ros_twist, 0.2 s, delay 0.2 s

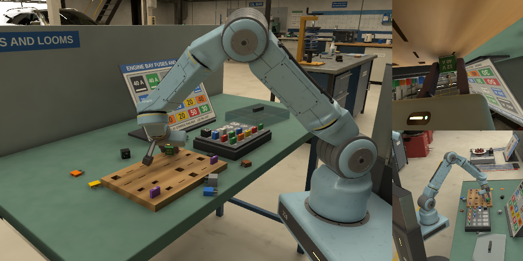R 513 -269 41, -19 -58 -79, 95 -32 0, 34. Base. Camera 576 676 429, -16 -93 -33, -99 17 0

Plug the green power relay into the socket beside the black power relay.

twist: {linear: {x: 0.000, y: 0.000, z: 0.000}, angular: {x: 0.00, y: 0.00, z: 0.00}}
gripper: {position: 0.018}
cmd_vel: {linear: {x: 0.000, y: 0.000}, angular: {z: 0.00}}
